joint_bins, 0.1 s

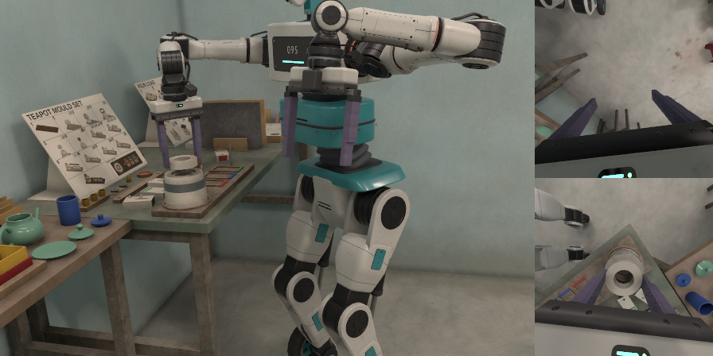R joints 96 26 -96 94 -85 86 -18, 466 -87 137, 0 0 -100, 100 -6 0, 78. L joints 136 83 -120 116 -88 94 -134, 405 421 233, 20 6 -98, -26 97 0, 128. Torso joints 364. Base. Camera 1024 1227 496, -51 -81 -29, -84 55 -6

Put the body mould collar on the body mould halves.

127 127 127 128 127 127 128 135 128 128 128 128 128 128 128 255 128 128 128 128
